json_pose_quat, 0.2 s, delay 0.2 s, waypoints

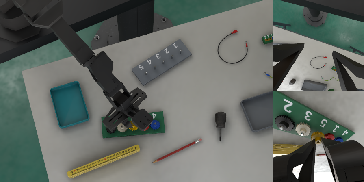R 589 -274 45, 32 13 -94, -36 93 0, 13. L 314 112 176, -5 1 -100, 5 100 0, 66. Camera 951 -413 1416, -31 13 -94, 42 91 -1
{"right": {"position": [0.589, -0.274, 0.045], "rotation": [0.172, -0.182, 0.968, 0.033], "gripper": 0.013}, "left": {"position": [0.314, 0.112, 0.176], "rotation": [0.024, -0.024, -0.999, -0.002], "gripper": 0.066}}

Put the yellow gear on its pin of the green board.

{"right": {"position": [0.588, -0.275, 0.037], "rotation": [0.185, -0.182, 0.965, 0.036], "gripper": 0.003}, "left": {"position": [0.313, 0.112, 0.175], "rotation": [0.025, -0.030, -0.999, -0.003]}}
